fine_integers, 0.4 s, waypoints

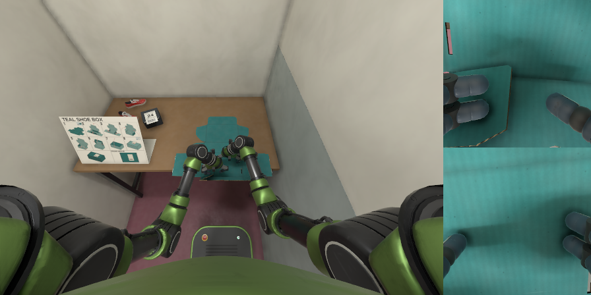R 548 -46 19, 11 -3 -99, -1 -100 2, 90, tips 0 -56 145, 12 52 147, -12 50 146. L 451 38 54, 0 0 -100, -1 -100 0, 46, tips 0 32 129, 12 -31 131, -12 -31 130. Base. Head 0 57. Camera 101 0 857, 54 0 -84, 0 -100 0
54794,-4631,1943,31118,-125,1665,9008,0,-5610,14487,1152,5178,14692,-1151,5038,14638,45139,3837,5372,31380,-114,51,4606,0,3247,12929,1152,-3085,13067,-1151,-3051,12989,0,0,0,-4,9960

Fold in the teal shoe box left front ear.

54652,-4859,980,30834,-44,1575,8823,0,-5344,14585,1151,5168,14683,-1152,5180,14663,47388,5153,8951,31361,-110,286,4552,0,3266,12968,1151,-3070,13024,-1151,-2913,12979,-4,5,-1,-13,9961
